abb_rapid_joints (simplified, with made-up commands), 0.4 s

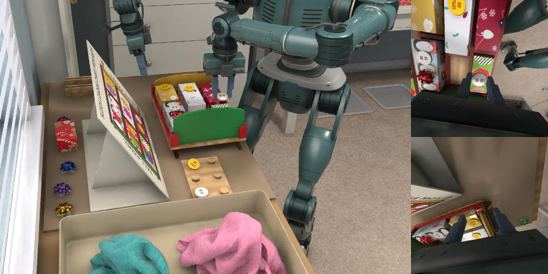R joints 89 92 -93 118 -80 88 80, 313 -390 148, -11 17 -98, -81 -58 -1, 61. L joints 91 -4 -95 97 -90 85 141, 316 -110 140, -1 0 -100, -64 77 0, 33. Torso joints 357. Base. Camera 1417 414 817, -73 -38 -56, -48 87 4
T_ROB_R: MoveAbsJ [89.3,92.1,-93.4,118.3,-80.2,87.7,80.1], v10, fine, tool0;
T_ROB_R: g_MoveTo 61.3;
T_ROB_L: MoveAbsJ [90.5,-4.0,-94.8,97.4,-89.7,84.9,141.2], v10, fine, tool0;
T_ROB_L: g_MoveTo 32.7;
Set_torso [357.5];
Set_base [0.0,0.0,0.0];

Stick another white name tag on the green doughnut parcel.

T_ROB_R: MoveAbsJ [85.0,86.6,-93.6,89.6,-75.0,81.4,88.6], v400, fine, tool0;
T_ROB_L: MoveAbsJ [89.1,-5.1,-97.0,97.8,-91.8,83.6,140.0], v60, fine, tool0;
T_ROB_L: g_MoveTo 29.3;
